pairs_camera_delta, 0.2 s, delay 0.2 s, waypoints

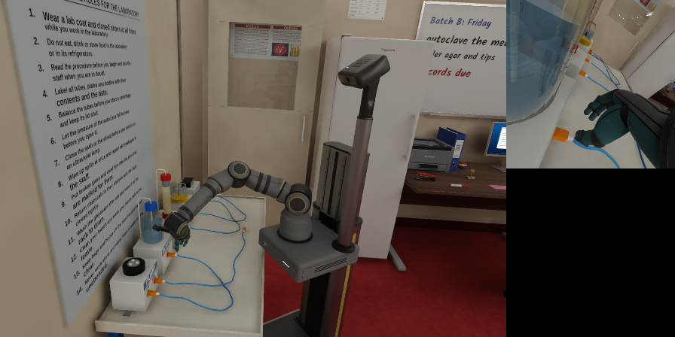R -289 310 1268, -26 86 44, 33 -35 88, 28, tips 13 19 105, 20 60 105, 5 59 105. Base. Camera 813, 5 -94 -34

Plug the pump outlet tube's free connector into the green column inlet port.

position x=+100 y=-35 z=+83 rotation rx=-1.1 ry=+20.6 rz=+9.7 grip=-7 thumb thumb_x=+0 thumb_y=+6 thumb_z=-1 index index_x=+0 index_y=-3 index_z=+0 middle middle_x=+0 middle_y=-5 middle_z=-1 | base forward=+0 left=+0 turn_left=+0.0
